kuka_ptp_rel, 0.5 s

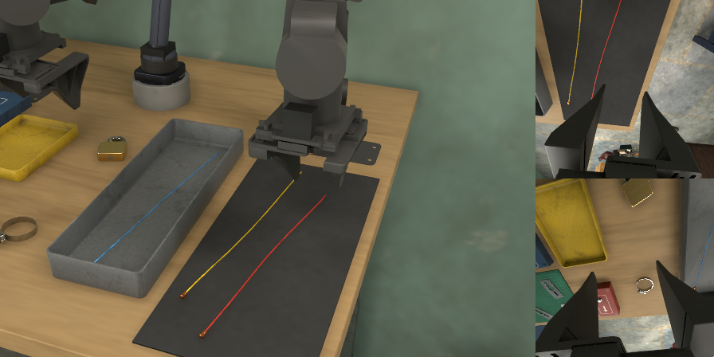R joints 48 30 65 88 91 48, 279 -12 931, -1 -5 -100, 0 100 -5, 75. L joints -12 3 103 70 90 -14, 315 365 911, 7 2 -100, 3 100 2, 47. Camera 886 493 1285, -79 -26 -55, -32 95 2

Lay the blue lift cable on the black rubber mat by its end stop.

R: PTP_REL {A1 -1.97, A2 -4.16, A3 6.19, A4 -2.04, A5 0.00, A6 -1.92}
L: PTP_REL {A1 19.82, A2 0.07, A3 2.27, A4 -11.02, A5 1.83, A6 16.83}
L: GRIP(27.1)
